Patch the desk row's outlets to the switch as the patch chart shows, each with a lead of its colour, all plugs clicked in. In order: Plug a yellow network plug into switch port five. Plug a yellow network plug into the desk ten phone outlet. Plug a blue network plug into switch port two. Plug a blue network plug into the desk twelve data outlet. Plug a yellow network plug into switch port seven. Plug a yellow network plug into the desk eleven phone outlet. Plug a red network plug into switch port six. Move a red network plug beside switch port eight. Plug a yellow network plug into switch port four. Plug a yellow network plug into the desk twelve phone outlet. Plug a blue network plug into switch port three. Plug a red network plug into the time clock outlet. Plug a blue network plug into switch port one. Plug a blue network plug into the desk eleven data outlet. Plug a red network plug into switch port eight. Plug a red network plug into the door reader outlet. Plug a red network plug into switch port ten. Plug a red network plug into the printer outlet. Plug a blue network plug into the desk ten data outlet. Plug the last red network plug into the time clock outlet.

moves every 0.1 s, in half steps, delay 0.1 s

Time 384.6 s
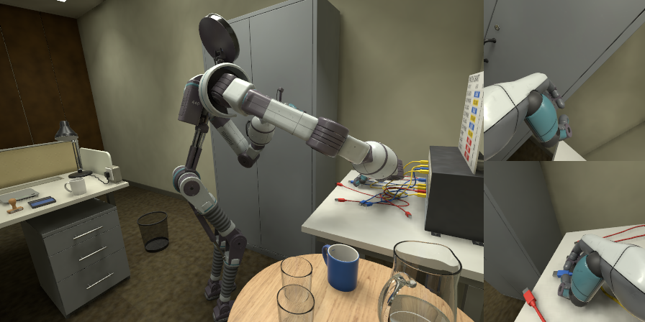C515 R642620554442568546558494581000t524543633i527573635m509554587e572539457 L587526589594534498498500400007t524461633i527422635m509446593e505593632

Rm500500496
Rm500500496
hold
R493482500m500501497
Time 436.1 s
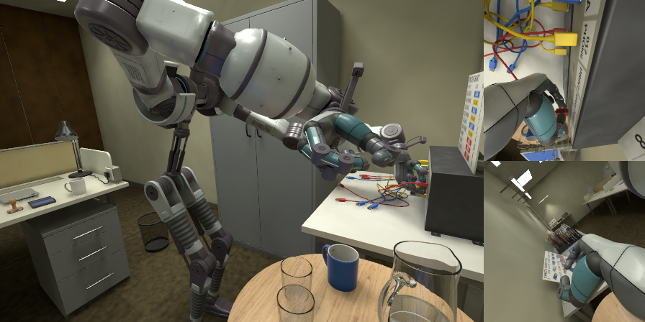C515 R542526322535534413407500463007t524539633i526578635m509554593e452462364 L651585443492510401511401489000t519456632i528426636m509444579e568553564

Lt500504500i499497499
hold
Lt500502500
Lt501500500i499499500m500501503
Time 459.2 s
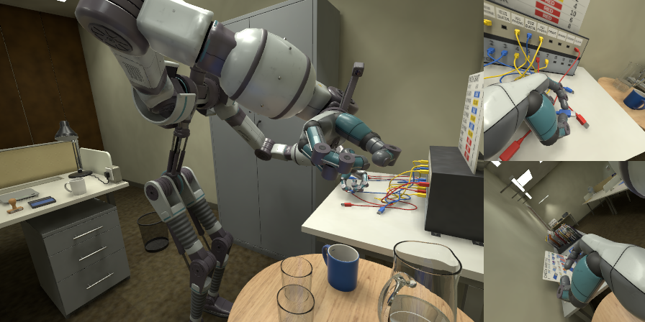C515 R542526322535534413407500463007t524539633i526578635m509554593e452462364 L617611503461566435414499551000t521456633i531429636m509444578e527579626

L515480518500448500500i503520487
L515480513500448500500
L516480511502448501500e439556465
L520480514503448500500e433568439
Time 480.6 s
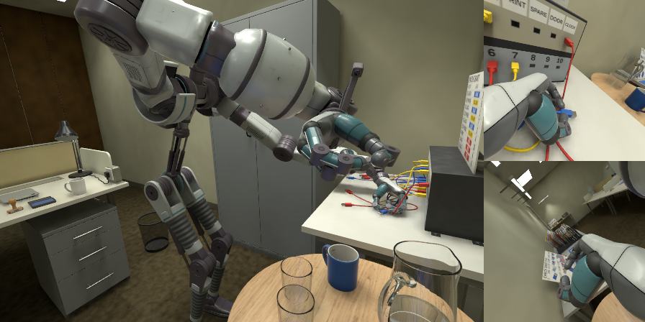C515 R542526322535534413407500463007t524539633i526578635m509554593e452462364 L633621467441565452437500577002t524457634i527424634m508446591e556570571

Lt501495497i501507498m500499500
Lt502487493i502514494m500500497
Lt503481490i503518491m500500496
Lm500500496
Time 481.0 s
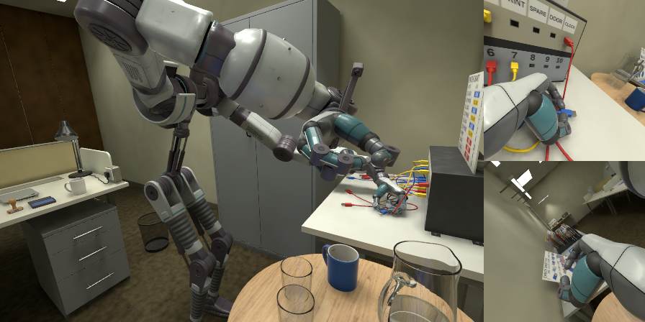C515 R542526322535534413407500463007t524539633i526578635m509554593e452462364 L633621466441565452437500578000t524456633i527426634m508445588e556570571

Lm500500496
hold
Lm500500496
L494516501
L491510499m500500496
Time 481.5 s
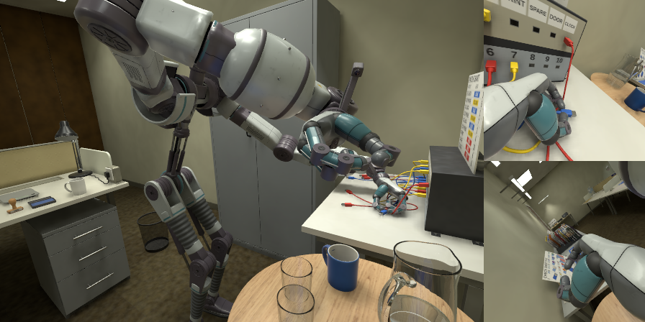C515 R542526322535534413407500463007t524539633i526578635m509554593e452462364 L633621466441565452437500578000t525456633i527426634m508445584e556570571

L490504498500502503500
L486502495t502481490m501500497
L485504494500500503500
L486510495
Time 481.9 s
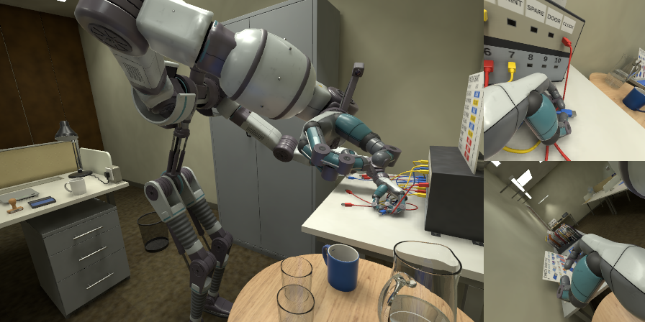C515 R542526322535534413407500463007t524539633i526578635m509554593e452462364 L631621465440564452438499578000t524456633i527426634m509445580e555571572

L491516496i503518491m500500499
L496516499t502486492i502514493m500500502
L499512502t501496497i501505498m499500507
Lt500504500i499497501m499503511
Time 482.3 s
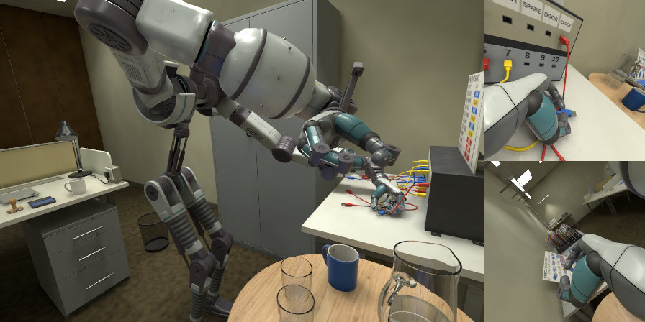C515 R542526322535534413407500463007t524539633i526578635m509554593e452461364 L630621465440564452437499578000t524456633i527426634m509445580e554571571

Lt500506500i499496501m499501511
Li499496501m500499510
Lm500497509
Li499500500m500497509
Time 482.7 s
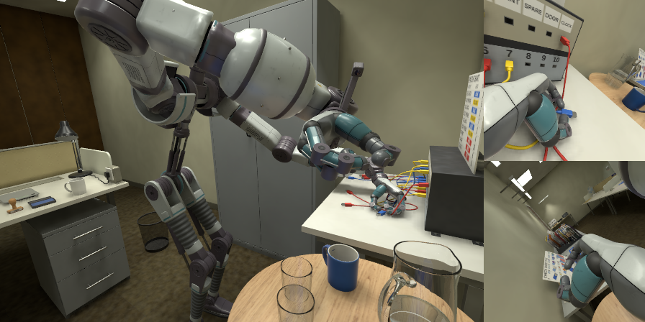C515 R542526322535534413407500463007t524539633i526578635m509554593e452462364 L630621465440564452437500578007t524461633i526421635m509447590e554571572

hold
L496514495500506503500t500499500
L494514488500514503500t500499500i500502500m499497507
L493514485499516504500
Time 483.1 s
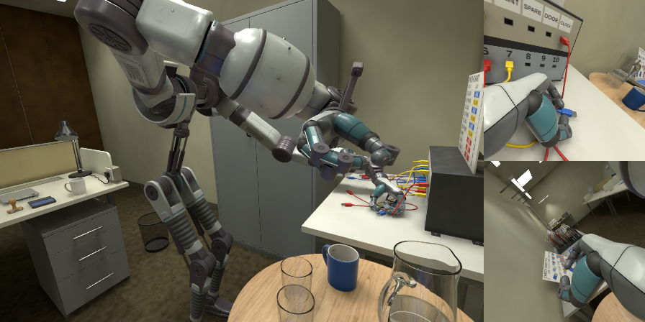C515 R542526322535534413407500463007t524539633i526578635m509554593e452462364 L630621465440565454439500579008t524462633i526420636m509447592e556570570

L492518490i500503499m499497506
L492520494500504503500t500498500i501504499m500498502
Lt500496500i500501499m500499501
Lm500499501
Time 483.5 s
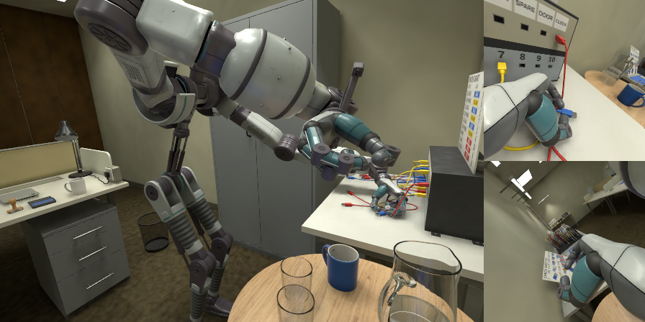C515 R542526322535534413407500463007t524539633i526578635m509554593e452462364 L630621464437565456443501582006t524460633i526421636m508446592e557568567

Lt500497500
Lt500498500m500500502
Lt500498500
Lt500497500
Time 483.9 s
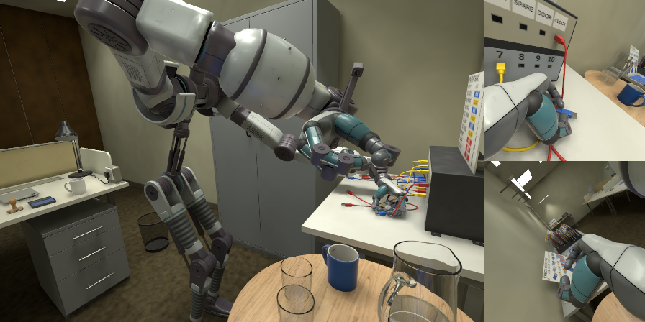C515 R542526322535534413407500463007t524539633i526578635m509554593e452462364 L630621464437565457444501583002t524456633i526422635m509446590e557568567

hold
Lt500497500
Lt500500499i500501500
Lt501493496i502509497m500500499
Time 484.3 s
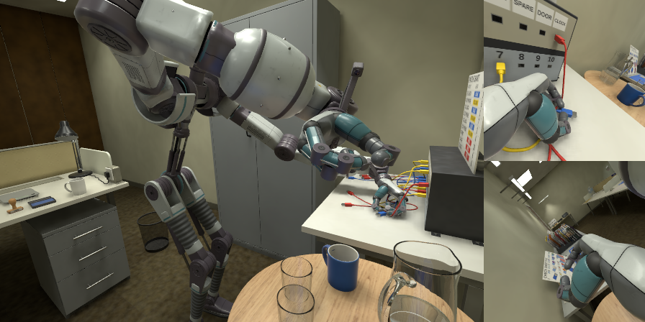C515 R542526322535534413407500463007t524539633i526578635m509554593e452462364 L630621464437565457444501583000t524454633i526421635m509446590e557568567

Lt502486492i503516493m500500497
Lt502483490i503518491m500500496
Lm500500496
Lt502482490m500500496
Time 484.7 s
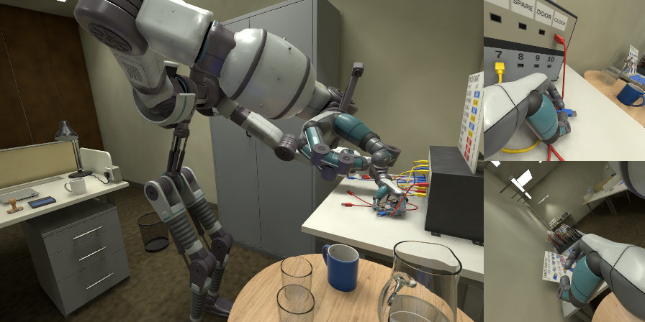C515 R542526322535534413407500463007t524539633i526578635m509554593e452462364 L630621463437564457444501583000t524454632i527424634m509445587e557568566

Lm500500496
Lm500500496
hold
Lm500500496
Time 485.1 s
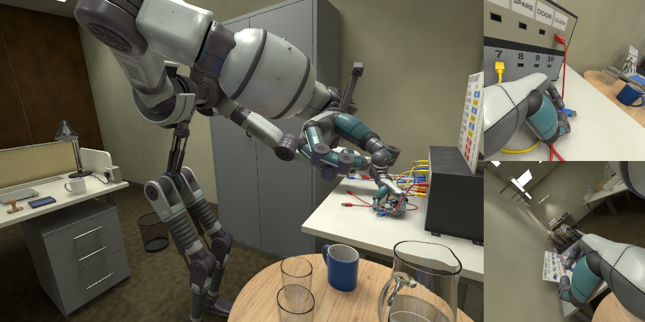C515 R542526322535534413407500463007t524539633i526578635m509554593e452462364 L630621464437564457444500583000t524454633i526423634m508444583e557568566

hold
L496514502502504504500
L498510503503512502500
L501504506503518502500
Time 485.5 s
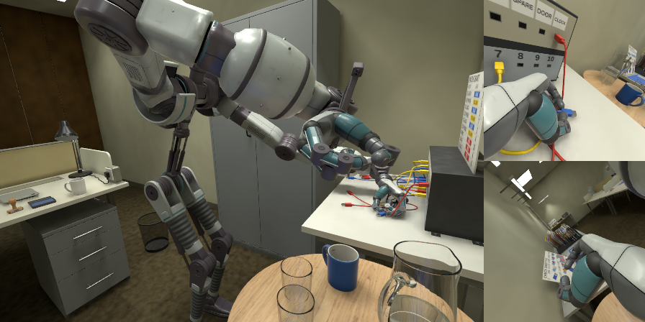C515 R542526322535534413407500463007t524539633i526578635m509554593e452462364 L630621464435564460447500585000t524454633i527424634m508444580e559566564

L507504507
L510504507
L508510506
L505512506i503517492m500500499
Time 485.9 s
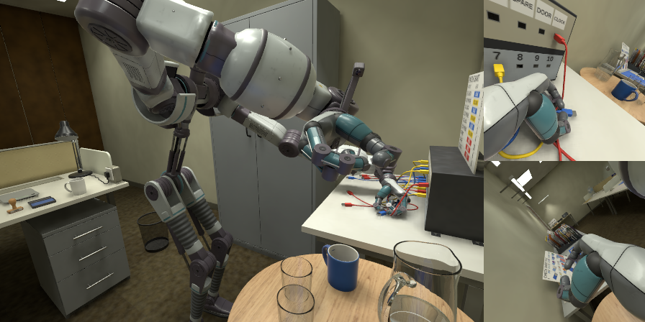C515 R542526322535534413407500463007t524539633i526578635m509554593e452461364 L631621465432564463451499587000t525454633i527424634m508444580e562561559

L504512505t501490494i502512495m500501503
L505512503t500501498i501503499m500500507
Lt500507500i500499501m500499509
Lt499507500i499498501m500500512
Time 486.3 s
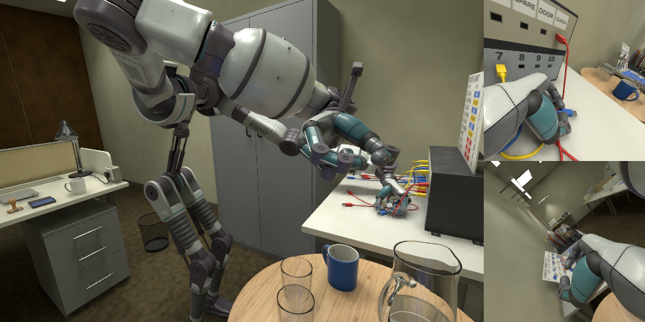C515 R542526322535534413407500463007t524539633i526578635m509554593e452461364 L632621465433564463451499587001t525457632i527424634m509445585e562560558

Lt499507501i499497502m500500511
L499512502t499503501m500499509
Lt500500501
Lt500499500m499498506
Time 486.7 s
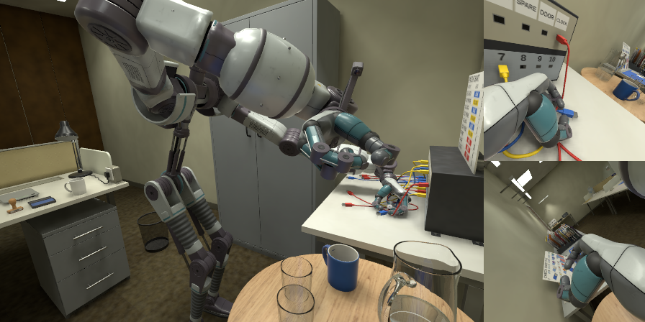C515 R542526322535534413407500463007t524539633i526578635m509554593e452461364 L633621466433564463451499587008t524462633i526421636m509447591e562560559

L497512498500506503500m499497506
L492512490500516503500
L488512486500522503500i500501499
L486514488i500502499
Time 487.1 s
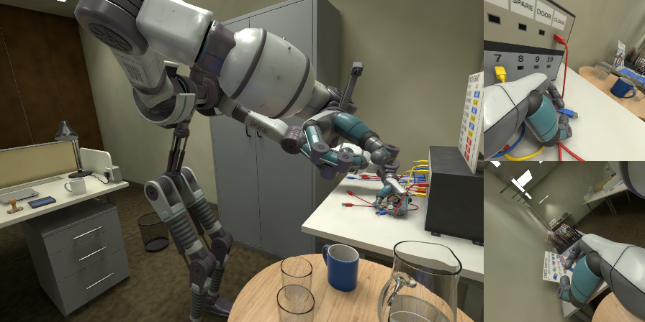C515 R542526322535534413407500463007t524539633i526578635m509554593e452461365 L632621465431564468459501591007t524461633i526420636m508447593e566552550

L487516494502506504500t500498500i500504499m500498502
Lt500496500i500506500m500499501
L490516500m500499501
Lt500497500i500500499
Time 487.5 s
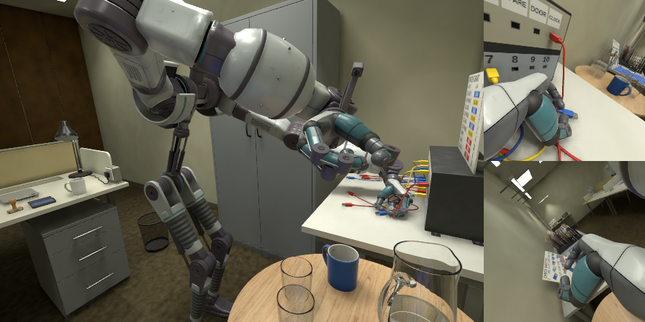C515 R542526322535534413407500463007t524539633i526578635m509554593e452462364 L632621464430564469460501592003t524458633i526424636m508446591e567550547

Lt500498500i500499499
L490516500502502504500t500497500
Lt500497500
Lt500497500
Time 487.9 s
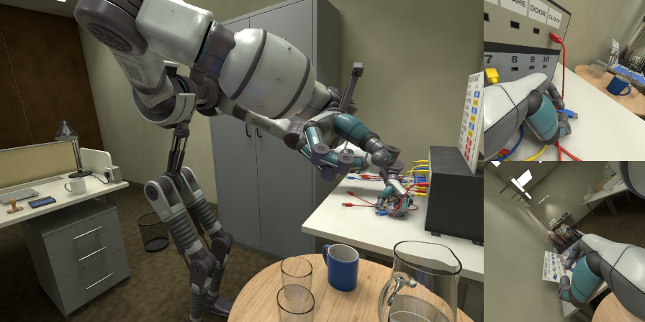C515 R542526322535534413407500463007t524539633i526578635m509554593e452462364 L632621464430565469461501592001t524456633i526423635m508446591e567549546

Lt500500499i500501499
Lt501493496i502509497m500500499
Lt502486492i503516493m500500496
Lt502483490i503518491
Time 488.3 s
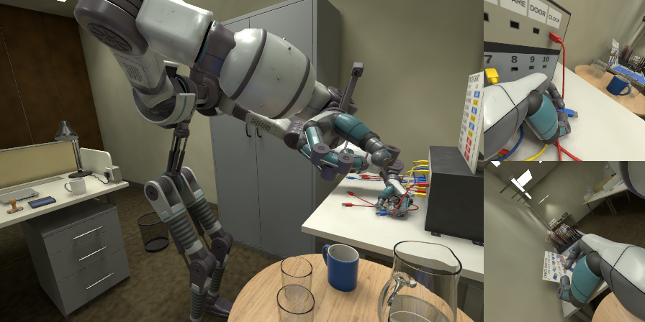C515 R542526322535534413407500463007t524539633i526578635m509554593e452462364 L632621464430565470461501592000t525454632i527424635m508445589e567549546

Lt502482491m500500496
Lm500500496
Lt503482490
Li504518491m501500496
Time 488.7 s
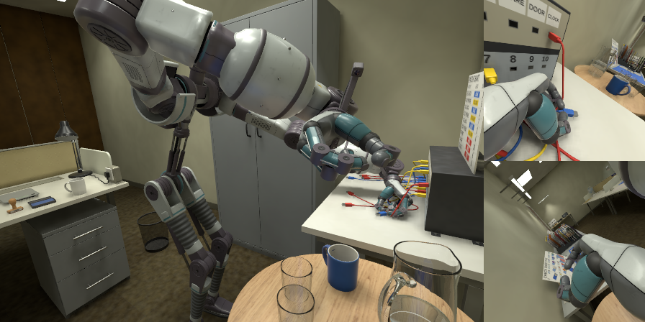C515 R542526322535534413407500463007t524539633i526578635m509554593e452462364 L631621464430564470461501592000t524454633i527425635m508445584e567549546

hold
L493512503t502482490m500500496
L489510502
L483506500
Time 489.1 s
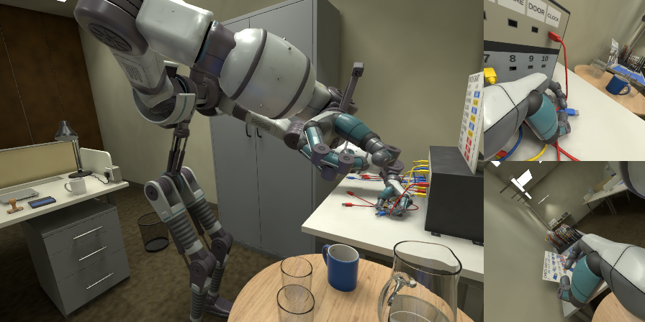C515 R542526322535534413407500463007t524539633i526578635m509554593e452462364 L631622464430564470461500592000t524454633i533426635m508444581e566551548

L472506495t502481489i497517491m500500498
L462504491
L455506488
L454510490t505479488i504519490
